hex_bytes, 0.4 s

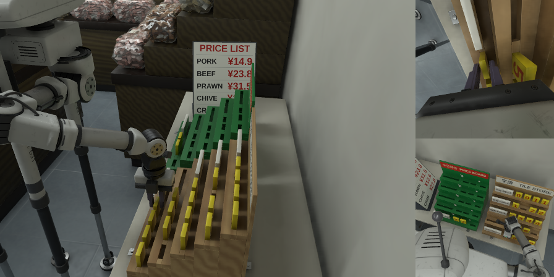R -138 713 733, 0 100 -1, 99 -1 -11, 22. Base. Camera 783, 2 54 84, 100 -3 0

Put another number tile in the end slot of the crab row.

7FF7FE823800800800FFF800800800
